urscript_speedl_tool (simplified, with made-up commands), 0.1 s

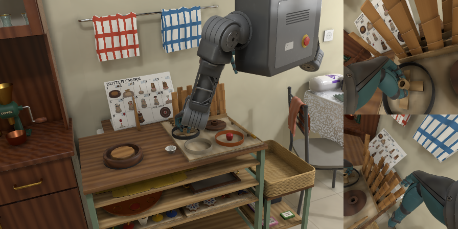R 277 448 1669, 1 100 0, -76 1 65, 96, tips 15 -12 123, 21 106 124, 4 106 125, -13 107 122. L 13 718 1502, 0 100 0, 73 0 -68, 24, tips 15 -21 125, 24 -60 126, 6 -58 125, -10 -40 66. Base. Camera 749, -3 38 92, 100 8 0

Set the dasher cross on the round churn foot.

right: speedl(in_tool([0.000, 0.000, 0.000, 0.00, 0.00, 0.00]), a=5)
right: rq_move(0)
right: set_thumb([0.000, 0.000, 0.000])
right: set_index([0.000, 0.000, 0.000])
right: set_middle([0.000, 0.000, 0.000])
right: set_ring([0.000, 0.000, 0.000])
left: speedl(in_tool([-0.002, 0.000, -0.032, 0.00, 0.00, 0.00]), a=5)
left: rq_move(238)
left: set_thumb([0.006, -0.047, -0.014])
left: set_index([-0.004, 0.025, -0.010])
left: set_middle([0.000, 0.023, -0.013])
left: set_ring([0.000, 0.000, 0.000])
set_base([0.000, 0.000, 0.00])
